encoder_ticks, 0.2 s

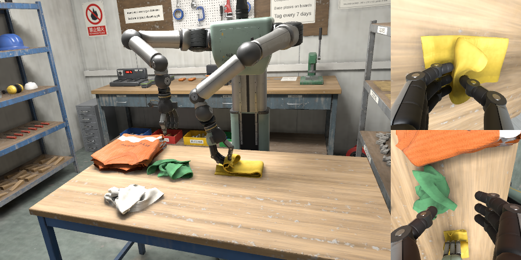R joints 106 60 -124 124 -68 -4 -29, 411 -309 985, 0 0 -100, -100 1 0, 65, tips 0 -42 145, 23 40 146, 0 40 146, -23 40 146. L joints 85 -22 -131 66 -74 10 89, 445 -22 861, 0 38 -92, 1 92 38, 11, tips 0 15 145, 23 -13 146, 0 -14 146, -23 -13 146. Torso joints 851. Base. Camera 1663 291 1449, -89 -33 -33, -32 94 -8
3254,2735,632,3453,1269,1997,1715,65,0,-42,145,23,40,146,0,40,146,-23,40,146,3010,1798,552,2801,1203,2167,3063,11,0,15,145,23,-13,146,0,-14,146,-23,-13,146,851,0,0,2048

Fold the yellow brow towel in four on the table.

3254,2735,632,3453,1269,1997,1715,65,0,-41,145,23,41,146,0,41,147,-23,41,146,3013,1805,564,2809,1214,2163,3064,20,0,21,145,23,-18,146,0,-19,146,-23,-18,146,851,0,0,2048
